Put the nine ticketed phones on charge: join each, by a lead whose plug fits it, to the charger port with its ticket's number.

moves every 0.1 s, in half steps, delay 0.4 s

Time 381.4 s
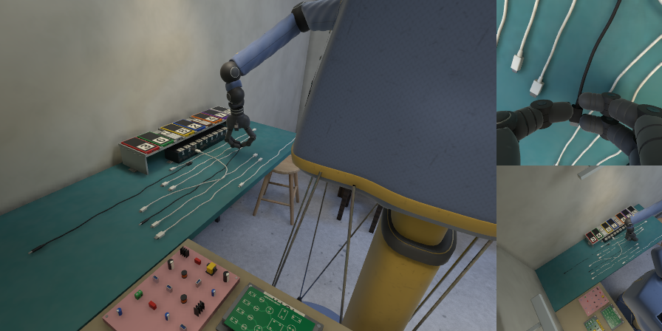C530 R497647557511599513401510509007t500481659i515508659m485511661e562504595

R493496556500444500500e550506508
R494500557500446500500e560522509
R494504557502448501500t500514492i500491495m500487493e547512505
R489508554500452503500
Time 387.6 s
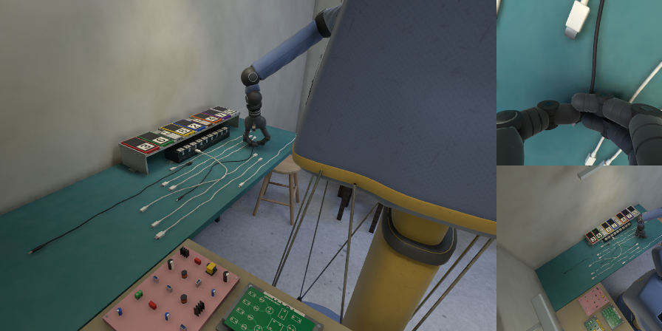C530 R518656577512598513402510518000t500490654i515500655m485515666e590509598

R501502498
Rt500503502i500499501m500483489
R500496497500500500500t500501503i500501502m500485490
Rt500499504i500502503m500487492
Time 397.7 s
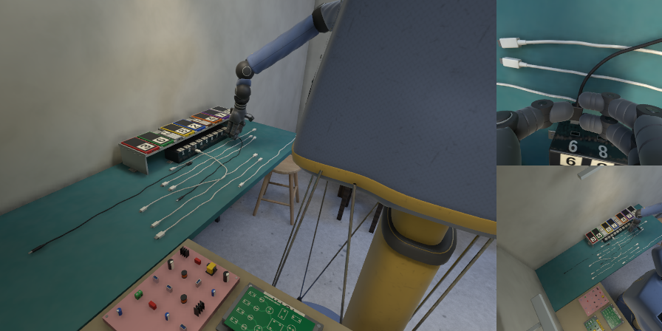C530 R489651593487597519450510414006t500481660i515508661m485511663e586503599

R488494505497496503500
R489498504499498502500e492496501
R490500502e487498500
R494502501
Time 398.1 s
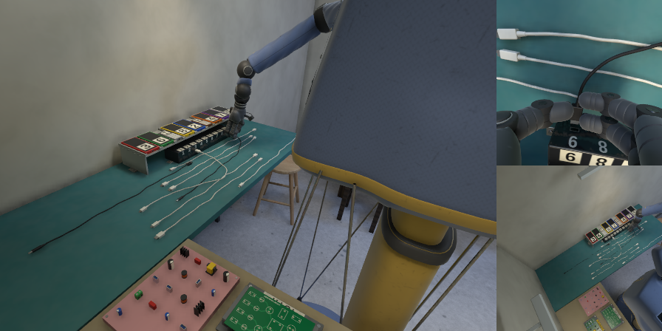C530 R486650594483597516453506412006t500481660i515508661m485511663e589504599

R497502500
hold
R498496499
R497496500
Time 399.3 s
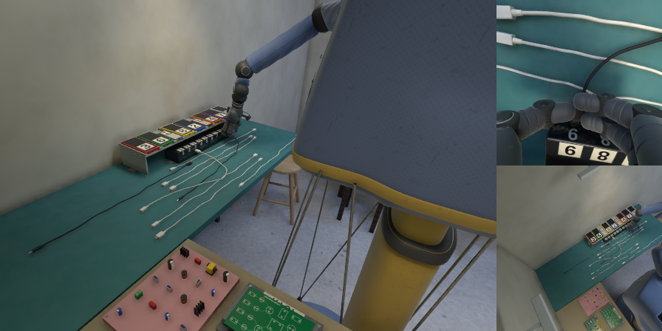C530 R483651596482597514455505411001t500484659i515502657m485513665e586503599

R502496504480494512500
R502496504473492514500t500510495m500480487
R502496504472492515500
R501496506473494514500t500507498m500479486
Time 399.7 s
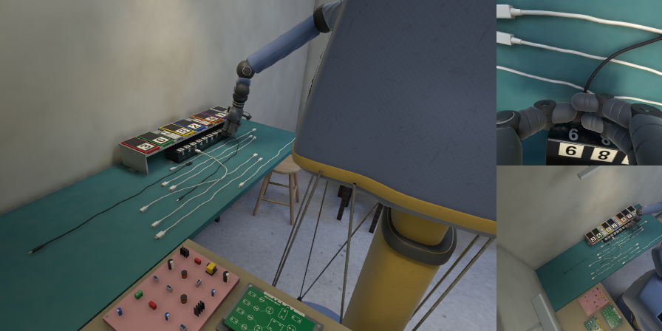C530 R483651596480597511456501410000t500485658i515500656m485514666e588504599

R499494504476494514500
R500494503479496513500t500503501i500499500m500479485
R502496501485500508500t500503501i500498500m500478484
R500496500t500505500m500484488
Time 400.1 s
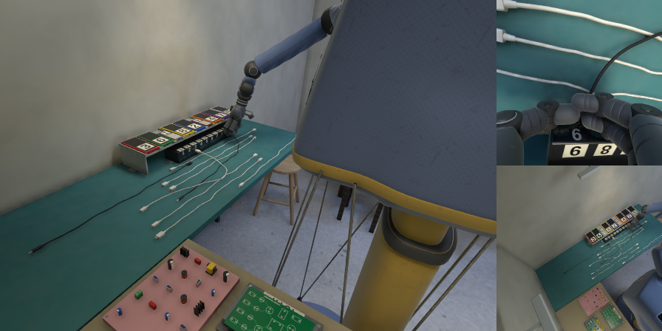C530 R483651597471595491461479410000t500490654i515500655m485514667e597505599

R497496497500500500500t500501502i500500502m500487490
R497496497504500498500i500501502m500488490
R498496499504500498500m500485490
Rt500501502i500499501m500484489
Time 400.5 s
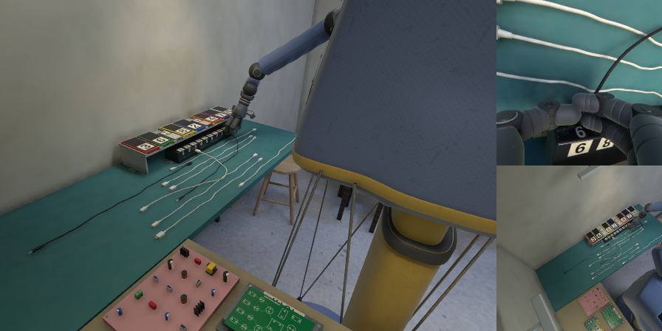C530 R483651597464591478465465413000t500491653i515501655m485513667e602507598

Rt500500502i500500501m500485490
Rt500501502m500484490
R500496497t500503501i500498500m500483489
R504490495t500504500i500497499m500482487e500494500
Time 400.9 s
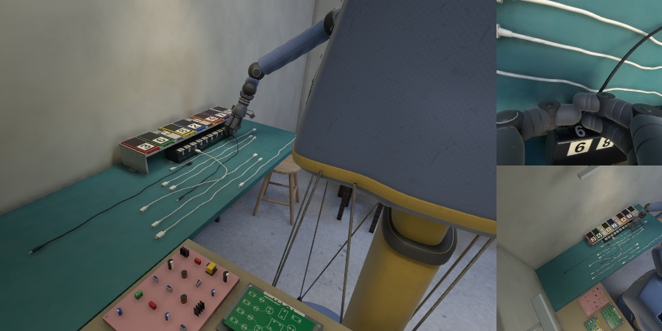C530 R483651597465591479465467413000t500491653i515502657m485513667e601507598

R510482490t500503501i500498500m500483488e507490501
R520474485503508497500t500500503i500500501m500486490
R528472479504518495500m500486490
R534472474505530491500
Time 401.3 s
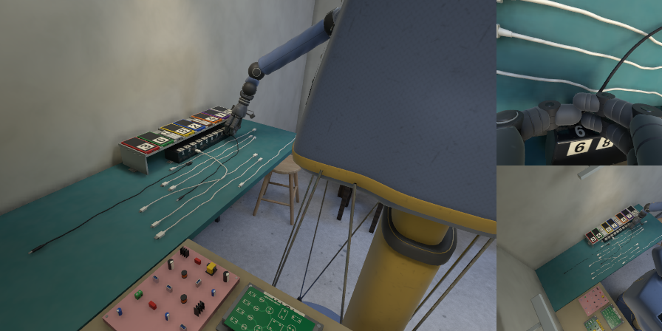C530 R483651597465591479465467413000t500491653i515502657m485513667e601507598

R541474469505538488500
R545478467503544487500t500499503i500500501m500486490
R545484467504548485500t500498504i500502502m500487491
R545490467504552483500e500496500
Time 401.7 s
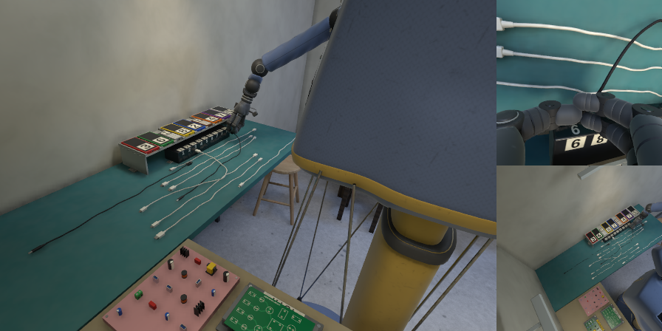C530 R488645594466593486452470417000t500491654i515502657m485513667e609504598

R547496466501554483500t500499503i500501501e489496501
R545502467498554483500e480498502
R544508469497552482500t500500502i500500501m500486490
R543514470496552483500t500501502
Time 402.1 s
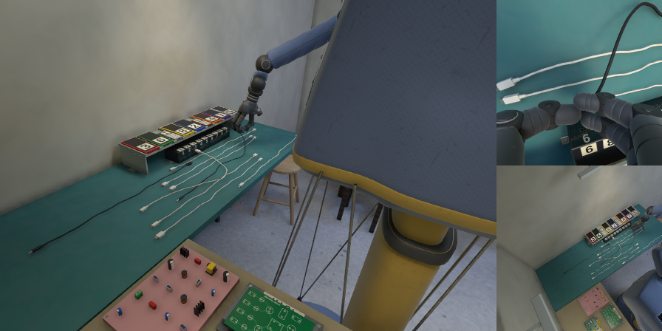C530 R499642587474597501423479440000t500490655i515502658m485513668e614503598

R543520473496552483500t500501501i500499500m500485489
R539526478494546485500
R532530480493542486500t500502501m500484489
R526530485493534489500
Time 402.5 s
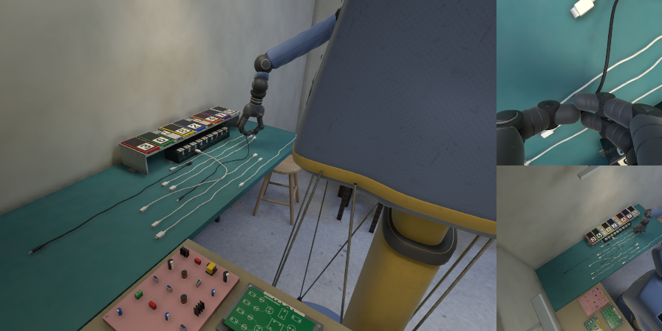C530 R508644582486599506405488472000t500490655i515502658m485513668e612503598

R519528490495526493500t500503500i500498499m500483488e482510500
R509522495497518495500
R503516497497510497500t500502501i500499500m500484489
R500506497498504499500t500500503i500501501m500486490
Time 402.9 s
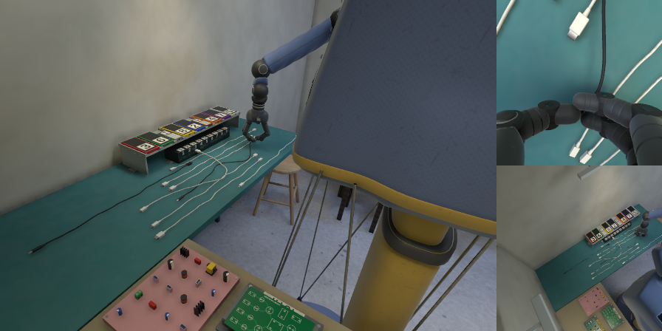C530 R516650578498600504400498507000t500490654i515502658m485513668e607506598

Rm500487490
R501498498i500500501
Rm500486490
hold
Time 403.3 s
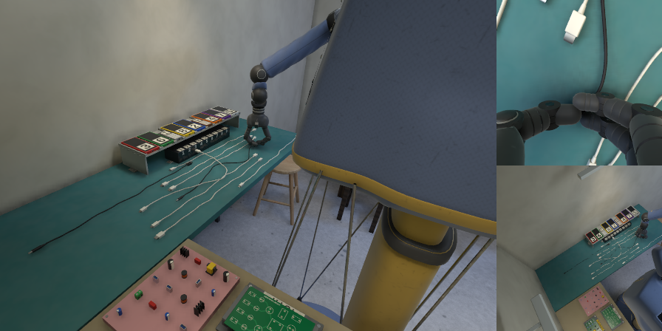C530 R518655577501600502402501519000t500491653i515502657m485512667e603508598

hold
hold
hold
Rt500499503i500501501m500487491
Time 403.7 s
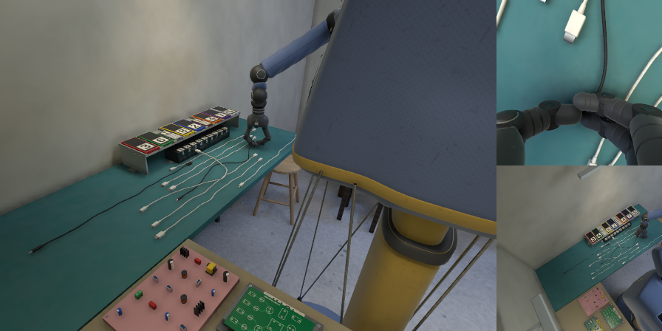C530 R518655577501600502402501519000t500491653i515502657m485512667e603508598

Rt500495504i500506502m500494492
Rt500489505i500515503m500504493
Rt500486506i500518503m500510494
Rt500487505i500517502m500508494
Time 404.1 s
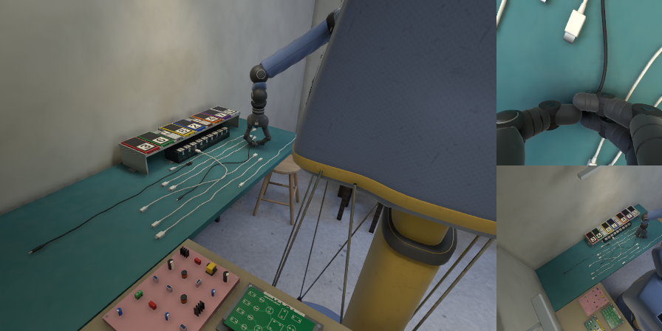C530 R518655577502600502402501519000t500491653i515502657m485512667e603508598

Ri500510501m500506497
Rt500498500i500504500m500502499
hold
Ri500499500
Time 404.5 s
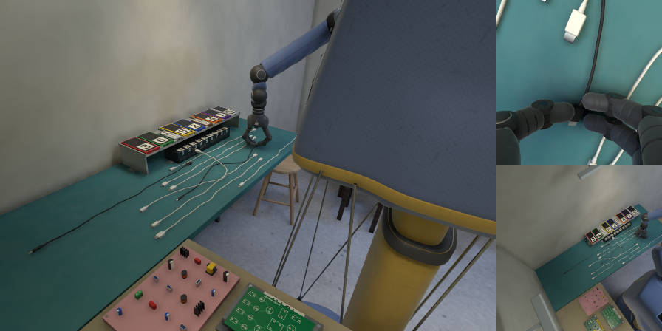C530 R518655577502600502402501519014t500480658i515516660m485518661e603508598

hold
hold
R506496499500494500500
R509496502500488500500
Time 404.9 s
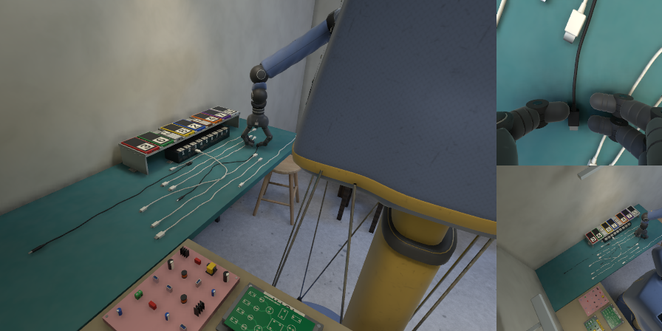C530 R518655577502600502402501519023t500477659i515522660m485522660e603508598

R509498505502486501500
R507502504502486501500
R506508502500490500500
R503512500500494500500
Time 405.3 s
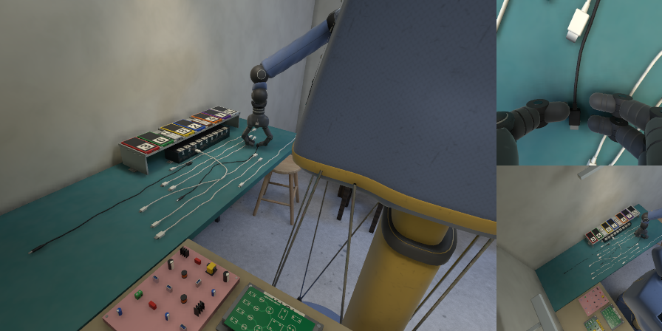C530 R519655577501600502401501514022t500477659i515521660m485522660e604508598

R501508498
R501502498
hold
hold
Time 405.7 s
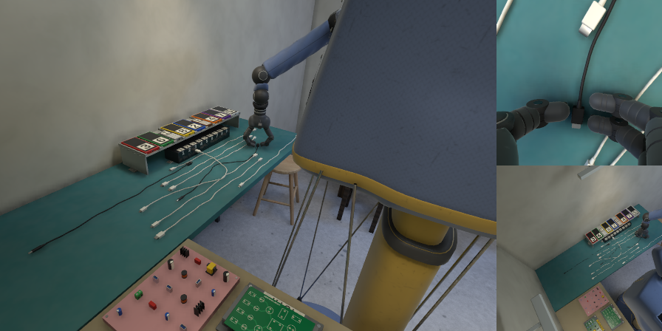C530 R520657579501600502400501506022t500477659i515521660m485522660e605508598

Rt500505500i500495500m500495500
R501500498
Rm500495500
R501500498t500503500i500496500m500495500
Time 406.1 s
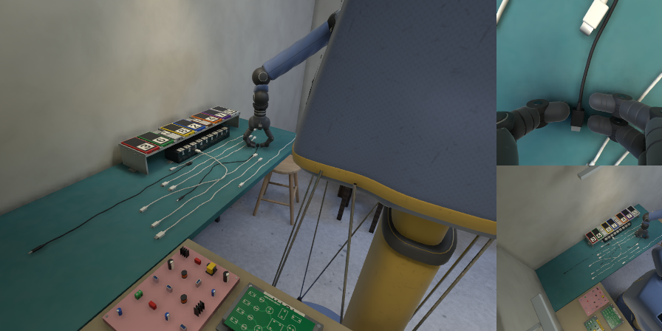C530 R520658579501600502400501506022t500477659i515521660m485522660e605509598

Rt500503500i500496500m500495500
Rt500499500i500496501m500499500
Rt500498500i500496501m500501500
Ri500496501
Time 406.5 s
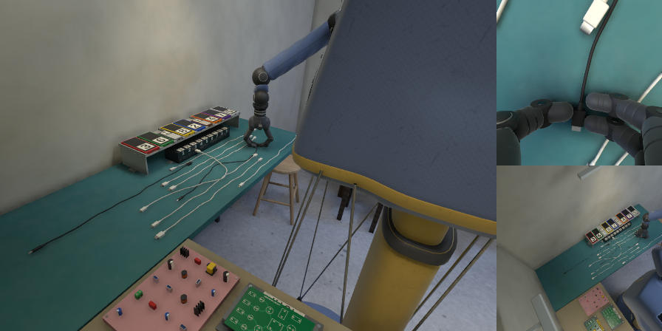C530 R520658579501600502400501506013t500481659i515517659m485517660e605509598

Ri500495500
Ri500495500
R503502497i500495500
Ri500495500
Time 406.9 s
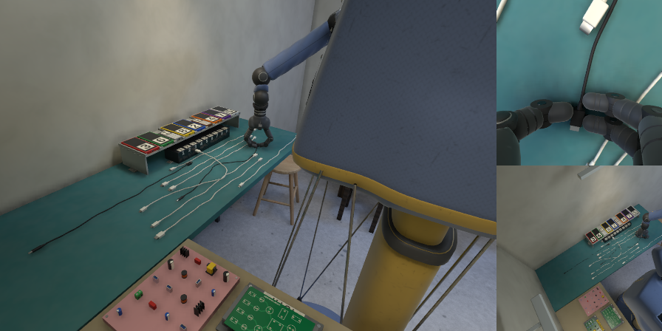C530 R520658579501600502400501506011t500481658i515513660m485516660e605509598

hold
Ri500495500
hold
Ri500499500
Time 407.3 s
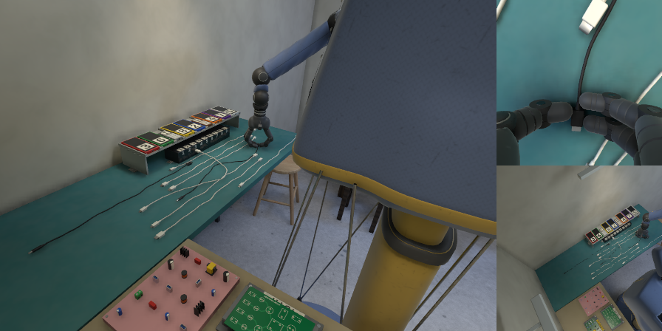C530 R520658579501600502400500506010t500480658i515509660m485516660e605509598

Rt500506498i500497498m500496498
Rt500510496i500494497m500493497
Rt500514493i500491495m500490495
hold
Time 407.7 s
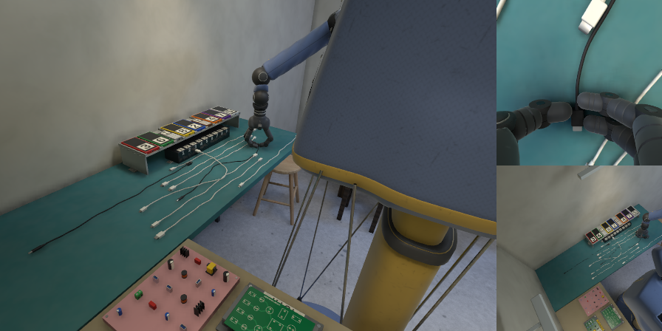C530 R519658579501600502400500506010t500479659i515507660m485516660e605509598

Rt500512494i500490495
hold
R500494497500498500500
R497488495500494500500
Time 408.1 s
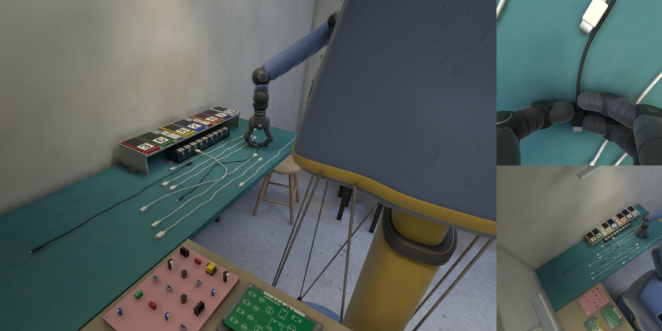C530 R520658579501600502400501506006t500482658i515507659m485515659e605509598

R491478495500488500500
R480468499500480500500
R471460504499472502500
R465456508497464500500
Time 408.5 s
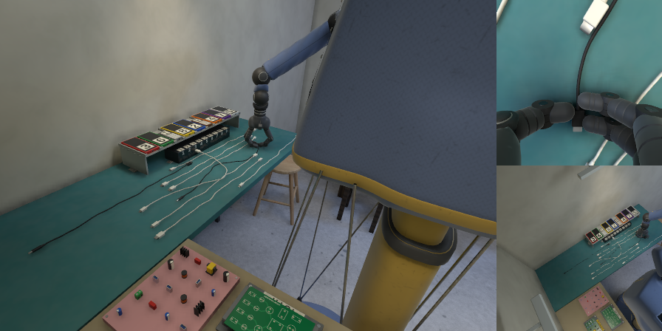C530 R519657579501600502400500504006t500483658i515507660m485515659e605509598

R459456515497456500500
R451460519497450500500e466480503
R448470522497446500500e456480503
R441482527497444500500e445490501
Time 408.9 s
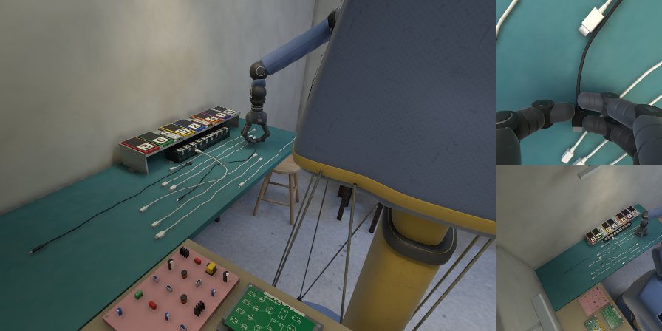C530 R515651580500600501401500487006t500483658i515507660m485515659e604507598

R441498527497448500500e440498500
R446510525497454500500e442504498
R455518523500460500500e443508497
R466522519500468500500
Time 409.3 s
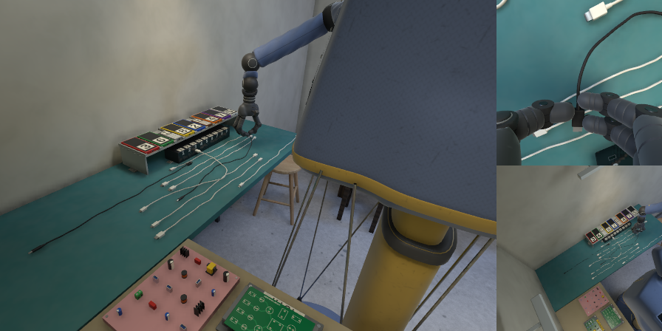C530 R504644585499600498414499449006t500483658i515507660m485515659e597502599

R477522512500478500500
R485518506500486500500
R494512501502492501500
hold
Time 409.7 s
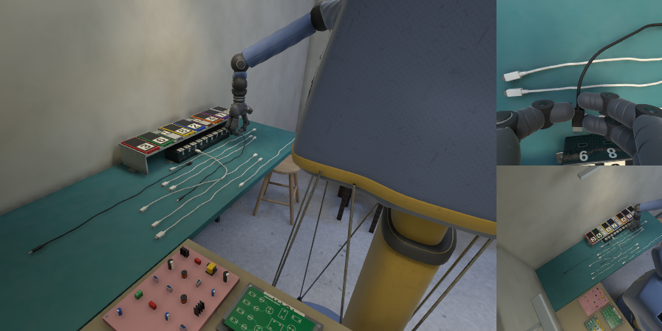C530 R491648591501600496438497422006t500483658i515507660m485515659e582502598

R501496498
hold
hold
hold
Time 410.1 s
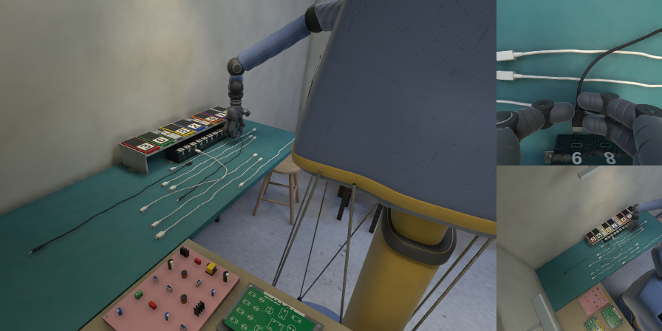C530 R489651592501600496444497417006t500483658i515507660m485515659e578504598

R498498499499498502500t500513493i500489494m500489495
R496498502499496502500
R492496506497496500500
R488496508497494500500
R487498510
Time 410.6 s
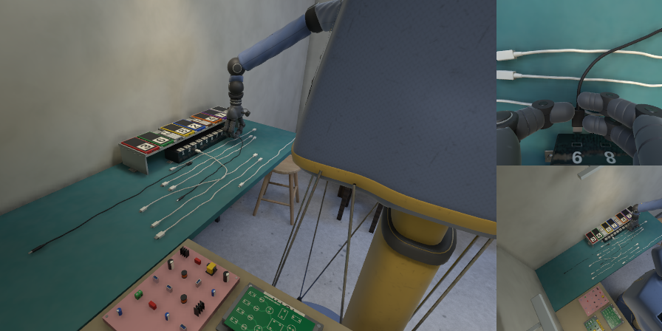C530 R489651592501600496444497417006t500483658i515507660m485515659e579504598

R488498508499498502500
R491500505499498502500
R493502502
R493502499
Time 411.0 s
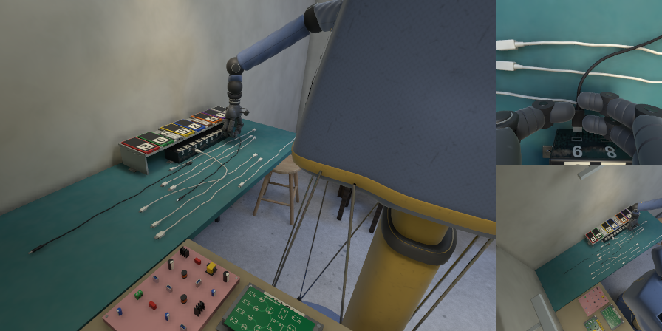C530 R487651594501600494447495415006t500483658i515507660m485515660e577504598

R494500501
R497500500
R498498499
R498496499
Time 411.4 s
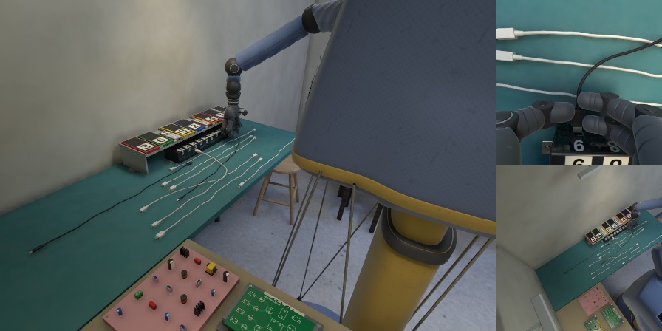C530 R485652596500600493448494415006t500483658i515507660m485515660e575505598

R497496500
R497496500
hold
hold
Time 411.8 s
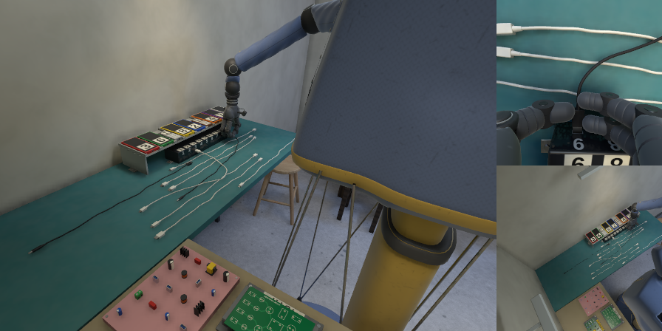C530 R484653596500600493448494415006t500483658i515507660m485515660e574505597

R497498500t500518489i500484490m500485492
R494498501t500519488m500484492
R492496504i500483490
R491496505t500519488
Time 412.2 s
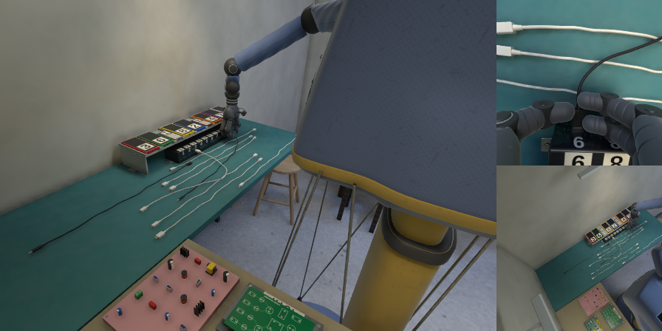C530 R484653596500600493448494415006t500483658i515507660m485515660e574505597

R488496505
R488496505e481500498
R491496505
hold
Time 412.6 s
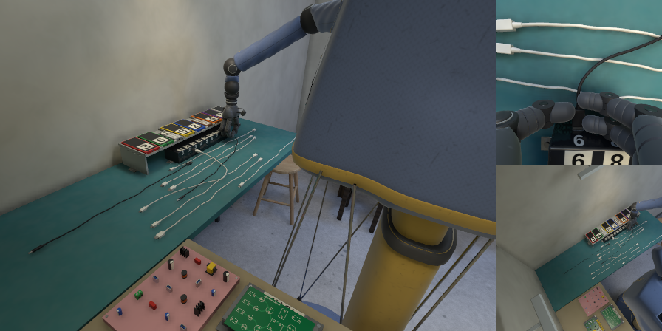C530 R483653597500600493448494415005t500483659i515507661m485515660e573506597

hold
hold
R497496500t500518489i500485490m500485492
R503496497t500509494i500497495m500493496
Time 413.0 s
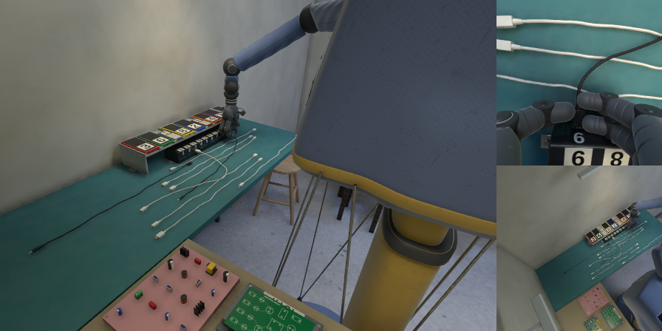C530 R482653597500600494449494414005t500483659i515507661m485515660e572505597

R504496495t500498499i500510499m500503500
R504494495t500494500i500514499m500507500
R505486497t500493501i500515500m500507500
R508474496500502500500t500494501i500509501m500506501
R515462494500512500500t500498500i500503500
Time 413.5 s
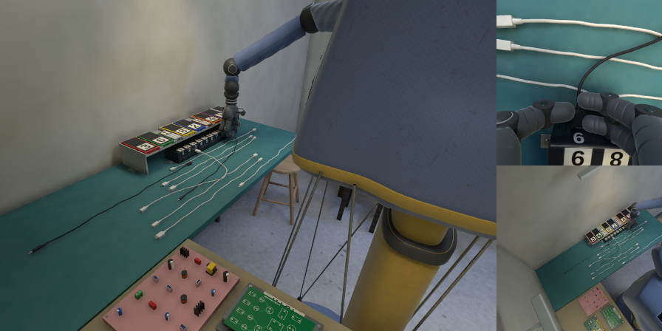C530 R482653597500600494448494415007t500483658i515509660m485516659e573505597

R524454496503522500500m500500501
R537452502504534498500t500501500m500499500
R548454508505544497500e547486505
R556464517507550495500e546488504
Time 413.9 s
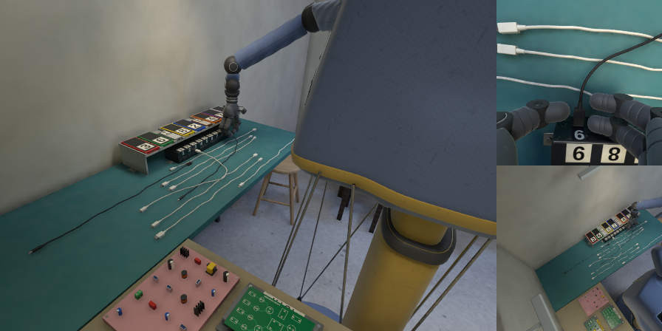C530 R484649597499600494447494416023t500476659i515522660m485522660e575504598

R559478526505556494500e548496501
R557494534505558494500e536506501
R551506539505558494500e527508499
R544514544505558494500
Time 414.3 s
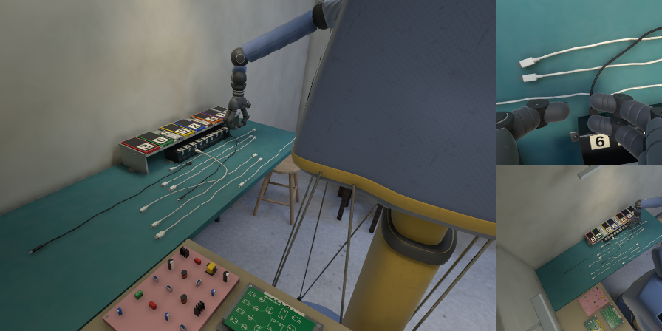C530 R494639599500600498421499438022t500477659i515522660m485522660e589499599

R541520547504558493500
R537522549504558493500
R533520554504556493500
R529520555502552491500
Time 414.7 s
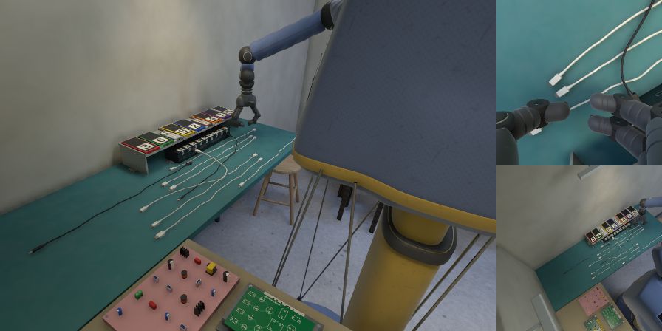C530 R505639607503600501404503474022t500477659i515522660m485522660e596500599

R522518555501548493500e472516500
R516514550502538494500e472514500
R511506546503528497500e477512499
R509502533503520497500
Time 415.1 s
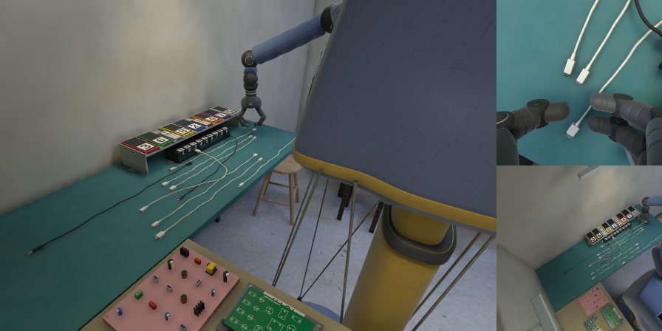C530 R513645619509600499402509517022t500477659i515522660m485522660e597504599

R506502521501512498500
R502500507
hold
R500496497501500498500
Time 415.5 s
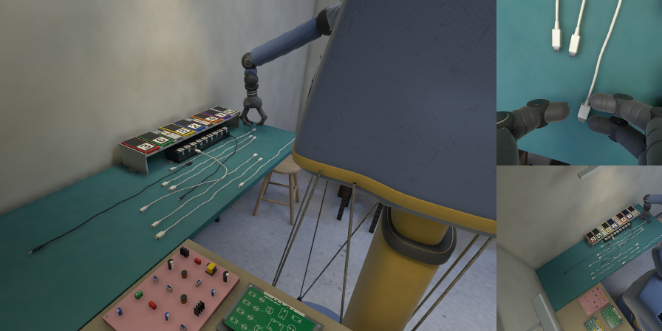C530 R516648631512599497411513543022t500477659i515522660m485522660e593506599

hold
hold
R500506500500504500500
R497516500500510500500
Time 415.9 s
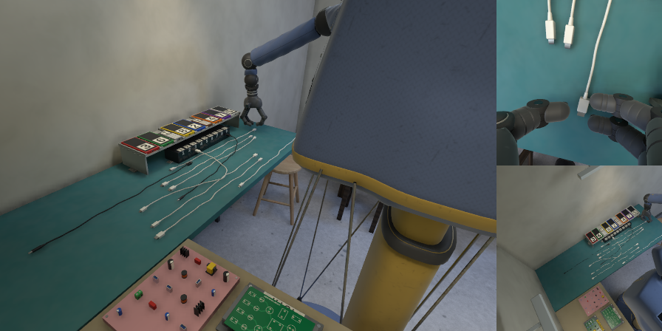C530 R516649632513599496412513546022t500477659i515522660m485522660e591507599

R496522502502510501500
R497524500502508501500
R498520499
R498514499
